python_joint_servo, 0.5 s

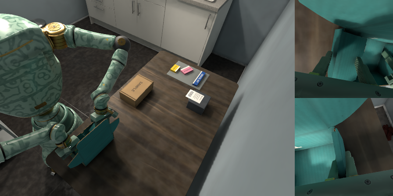R joints 77 10 -111 93 56 -80 118, 482 5 24, 50 7 -86, 15 -99 1, 9. L joints 91 51 -118 116 73 -52 100, 437 187 67, 22 -26 -94, 12 -95 29, 54. Torso joints 314. Base. Camera 919 33 945, -43 44 -79, 68 73 4
right.servo_j([1.351, 0.182, -1.945, 1.631, 0.983, -1.403, 2.067])
right.gripper.move(0.009)
left.servo_j([1.588, 0.897, -2.054, 2.026, 1.274, -0.909, 1.740])
left.gripper.move(0.054)
torso.move(0.314)
base.move(0.000, 0.000, 0.000)

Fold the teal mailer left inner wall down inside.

right.servo_j([1.348, 0.176, -1.948, 1.627, 0.976, -1.414, 2.078])
right.gripper.move(0.000)
left.servo_j([1.467, 0.708, -2.111, 2.034, 0.882, -1.374, 2.293])
left.gripper.move(0.032)
